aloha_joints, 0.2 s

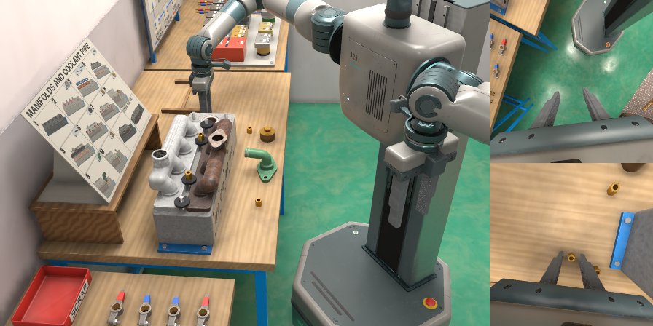R joints 85 96 -101 123 -99 76 -114, 361 -543 21, 0 0 -100, 61 79 -1, 40. L joints 140 79 -110 134 -63 105 -35, 354 402 289, 0 0 -100, -100 2 0, 58. Torso joints 616. Base. Camera 955 901 970, -36 -71 -60, -88 48 -4
[2.439, 1.384, -1.914, 2.334, -1.101, 1.826, -0.603, 0.45, 1.479, 1.671, -1.765, 2.150, -1.723, 1.332, -1.988, 0.31, 0.616, 0.000, 0.000, 0.000]

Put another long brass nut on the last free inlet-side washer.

[2.439, 1.384, -1.914, 2.334, -1.101, 1.826, -0.603, 0.45, 1.472, 1.668, -1.769, 2.145, -1.728, 1.322, -1.994, 0.00, 0.616, 0.000, 0.000, 0.000]
